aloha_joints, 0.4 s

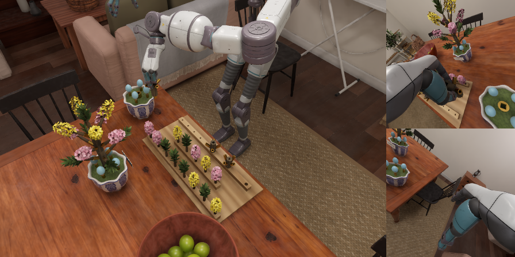R joints -23 67 43 129 65 -73 24, 468 -504 1114, 0 0 -100, 100 0 0, 119, tips 21 -14 152, 30 130 154, 6 130 155. L joints 96 28 -96 105 52 -102 118, 683 40 1050, 0 0 -100, -75 -66 0, 12, tips 21 -35 153, 23 -79 154, 9 -55 79. Torso joints 551. Base. Camera 1184 900 1866, -42 -50 -76, -75 66 -1
[1.681, 0.481, -1.668, 1.837, 0.907, -1.779, 2.061, 0.10, 0.021, -0.035, 0.153, 0.023, -0.079, 0.154, 0.009, -0.055, 0.079, -0.406, 1.177, 0.751, 2.259, 1.132, -1.272, 0.412, 1.00, 0.021, -0.014, 0.152, 0.030, 0.130, 0.154, 0.006, 0.130, 0.155, 0.551, 0.000, 0.000, 0.000]

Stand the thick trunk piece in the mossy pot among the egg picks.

[1.665, 0.276, -1.664, 1.678, 0.915, -1.804, 2.101, 0.00, 0.022, -0.042, 0.152, 0.024, -0.072, 0.153, 0.009, -0.055, 0.079, -0.405, 1.174, 0.754, 2.260, 1.134, -1.272, 0.411, 1.00, 0.021, -0.014, 0.152, 0.030, 0.130, 0.154, 0.006, 0.130, 0.155, 0.551, 0.000, 0.000, 0.000]
